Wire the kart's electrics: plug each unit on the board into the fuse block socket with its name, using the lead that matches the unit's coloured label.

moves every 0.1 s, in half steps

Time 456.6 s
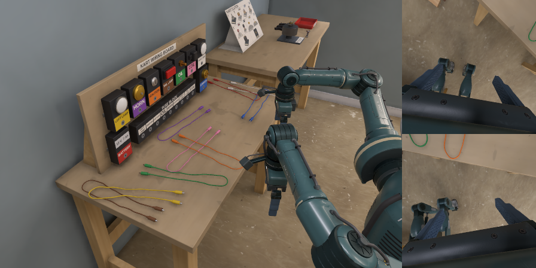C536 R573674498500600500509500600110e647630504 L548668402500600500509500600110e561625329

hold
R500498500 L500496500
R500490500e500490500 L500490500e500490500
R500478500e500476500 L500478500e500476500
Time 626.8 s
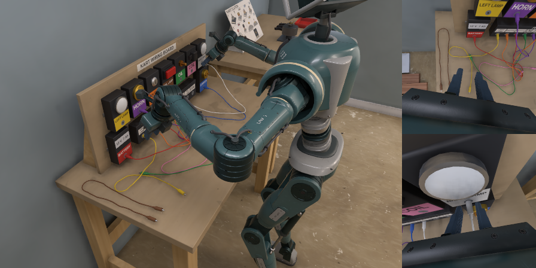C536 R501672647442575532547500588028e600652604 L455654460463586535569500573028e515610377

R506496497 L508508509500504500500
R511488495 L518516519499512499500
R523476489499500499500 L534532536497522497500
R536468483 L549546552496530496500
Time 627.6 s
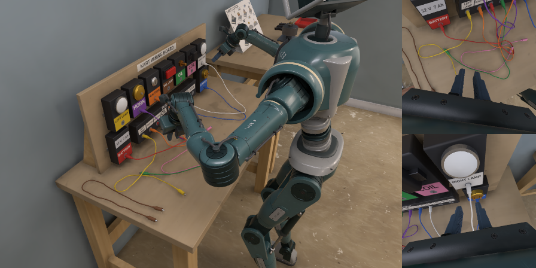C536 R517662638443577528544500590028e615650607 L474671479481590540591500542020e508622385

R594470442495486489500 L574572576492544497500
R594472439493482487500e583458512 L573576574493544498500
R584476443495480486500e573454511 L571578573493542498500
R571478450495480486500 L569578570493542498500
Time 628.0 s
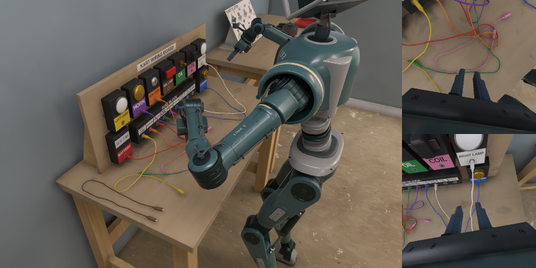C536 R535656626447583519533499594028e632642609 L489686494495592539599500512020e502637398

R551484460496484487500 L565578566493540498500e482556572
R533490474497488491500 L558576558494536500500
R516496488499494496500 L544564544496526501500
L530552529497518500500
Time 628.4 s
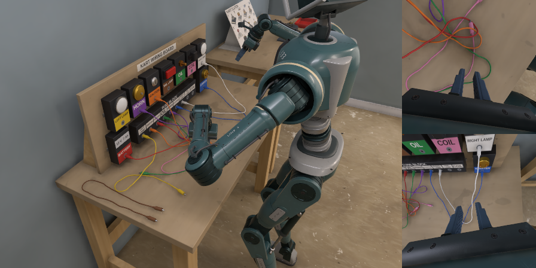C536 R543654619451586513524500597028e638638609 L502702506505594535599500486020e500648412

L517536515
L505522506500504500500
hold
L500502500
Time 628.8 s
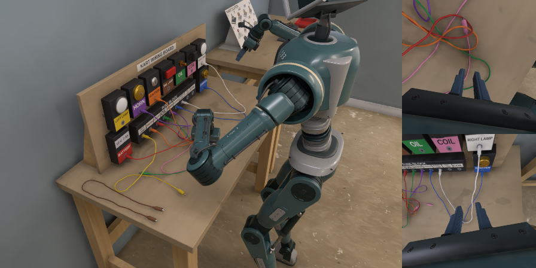C536 R543654619451586513524500597028e638638609 L504707508506594534598500482020e500650414

hold
hold
L500510503
L501520507
L502534511
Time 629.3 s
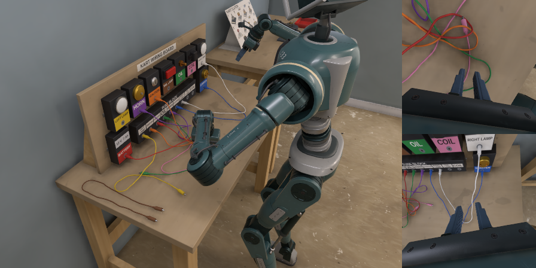C536 R543654619451586513524500597028e638638609 L504709509506594534598500482020e501651415

L504540513499498499500
L502540511
L502532511
L503524509
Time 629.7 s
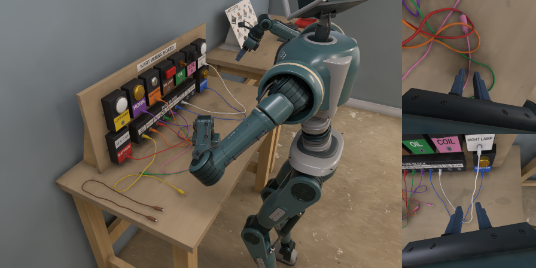C536 R543654619451586513524500597028e638638609 L504717511507594533598499483020e502655418

L501516507
L500508503
hold
L499506501
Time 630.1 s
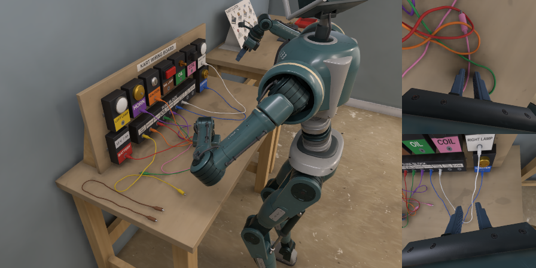C536 R543654619451586513524500597028e638638609 L505719512506594534598500483020e502656419

L499506501500500500480
hold
hold
hold
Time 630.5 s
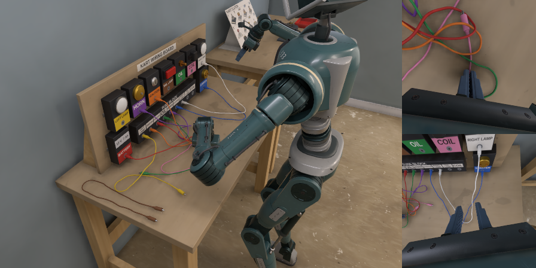C536 R543654619451586513524500597028e638638609 L504719512506594534599500483003e502656419

hold
hold
L507502496
L506498489
L504490477
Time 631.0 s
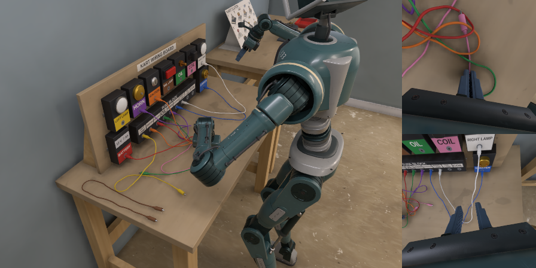C536 R543654619451586513524500597028e638638609 L505718511506594534598500483003e502656418

L498480472
L498472466500502500500
L498470460
L500464459
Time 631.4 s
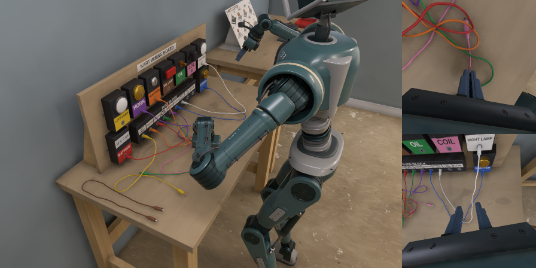C536 R543654619451586513524500597028e638638609 L504713503506594533598500482003e502651411

L498460460
L500456462
R500500500 L500454462
L502452465
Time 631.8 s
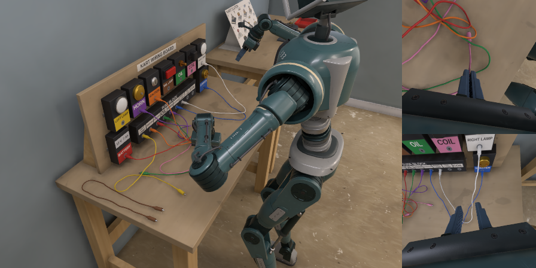C536 R543654619451586513524500597028e638638609 L504703495506594533598500482003e503644403

L502452468
L505450470
L508448476
L510452482
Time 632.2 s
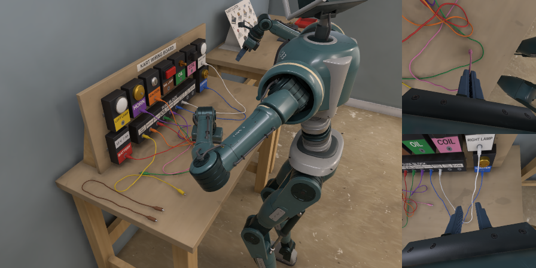C536 R543654619451586513524500597028e638638609 L505693489506594533598500482003e503637396

L510458488
L507470490
L504482496
L501492499
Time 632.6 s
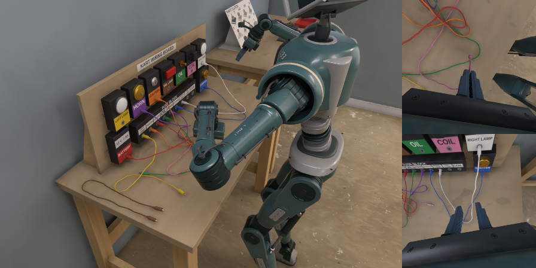C536 R543654619451586513524500597028e638638609 L507687488506594533598500482003e503634394

hold
hold
hold
hold
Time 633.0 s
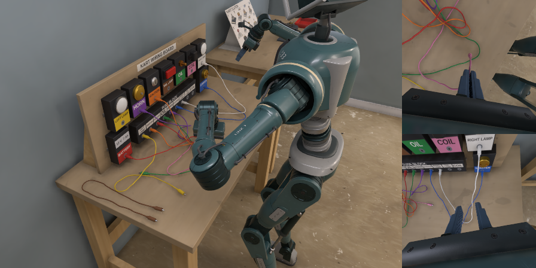C536 R543654619451586513524500597028e638638609 L507687488506594533598500482003e503634394

L507500507
L514500517
L524500535
L534502551500502500500
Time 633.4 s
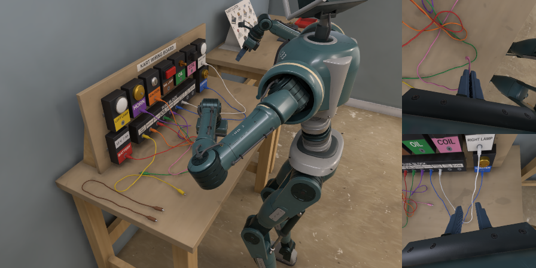C536 R543654619451586513524500597028e638638609 L510687492507594533598500481003e502637398

L543502564e474542571
L547502571500502500500
L549502575500502500500
L551504578500504500500
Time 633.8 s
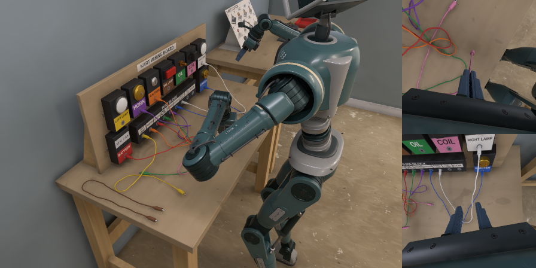C536 R543654619451586513524500597028e638638609 L521688507507594533598499480003e497646415

L546504578
L540506580
L531510583503502500500
L527512587503504500500
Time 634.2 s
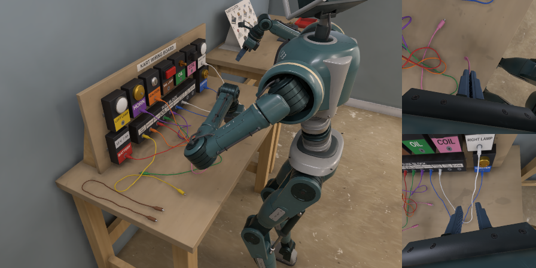C536 R543654619451586513524500597028e638638609 L529689524508594533598499478003e497654435

L524512587500504500500
L522514584
L519518576500502500500
L515520563
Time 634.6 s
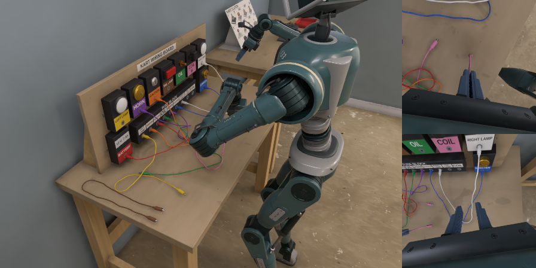C536 R543654619451586513524500597028e638638609 L534693541509594533597499476003e500657453

L509526538501502501500
L502534514
L497540491
L492544477
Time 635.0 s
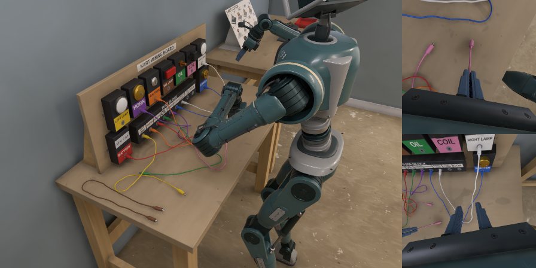C536 R543654619451586513524500597028e638638609 L534700543509594533597500475003e503659456

L491544470
L490542469
L491540467
L490538466
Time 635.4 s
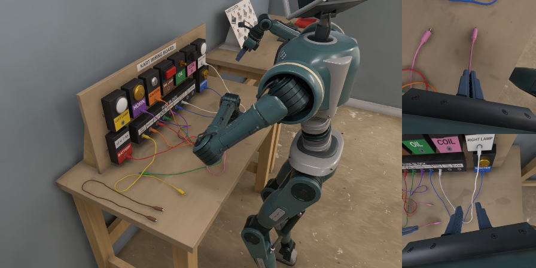C536 R543654619451586513524500597028e638638609 L532708537509594533597500475003e503661448

L491536464
L491534464
L492530469
L492526474
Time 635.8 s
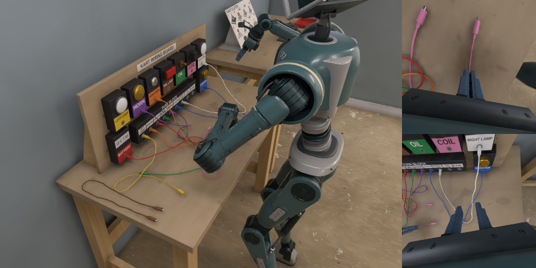C536 R543654619451586513524500597028e638638609 L530715530508594533597500476003e504662440

L495520480
L496514487
hold
hold
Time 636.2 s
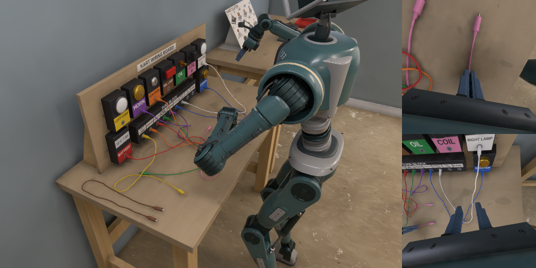C536 R543654619451586513524500597028e638638609 L529718528509594533597500476003e504662437

L500500500
hold
L500500500500500500525
hold
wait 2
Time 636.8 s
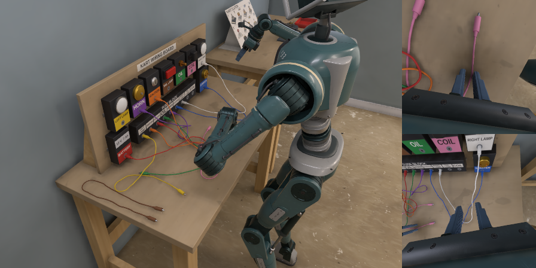C536 R543654619451586513524500597028e638638609 L529718527509594533597500476022e505663437

hold
hold
R499500499 L500498500
R493504490500508500500 L500492497
R486512480500518500500 L497484494
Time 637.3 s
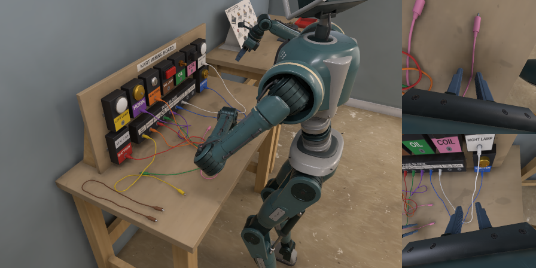C536 R542654619451586514526500597028e637638609 L529717527509594533597500476028e504662437

R473524460500532500500 L492470486501498499500
R462536442499546501500 L484456477501494499500
R451542425499558501500e392572478 L469444464501488499500
R446544416499564501500 L456440453503482500500e479462446
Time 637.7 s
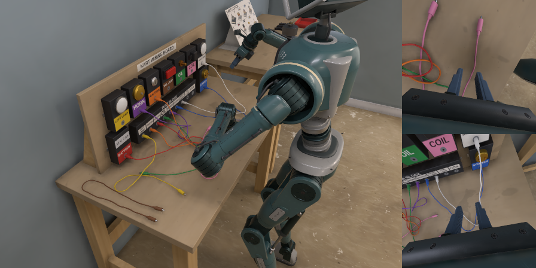C536 R535661608458586527554500584028e624647608 L526709523508594534598499480028e502659431

R449536419499560501500 L453446451503480500500
R460528434499550501500 L455456455503480500500
R464524441499544501500e410514472 L456460459503480500500
R465524440500540500500e416460510 L456462459503480500500
